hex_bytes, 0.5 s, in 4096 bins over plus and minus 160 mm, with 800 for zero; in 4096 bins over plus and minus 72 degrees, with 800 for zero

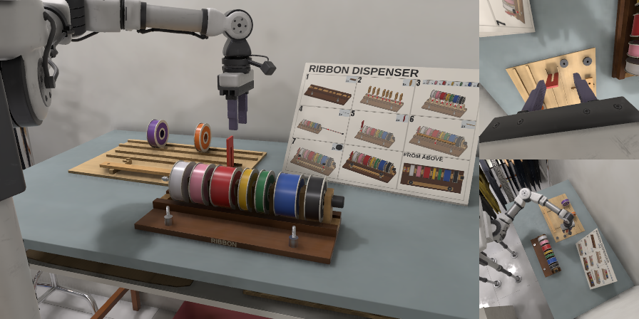R -8 241 956, 0 100 0, -34 0 -94, 54. Base. Camera 383, -1 33 94, 100 2 0

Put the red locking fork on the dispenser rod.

6596C693380080080081F800800800
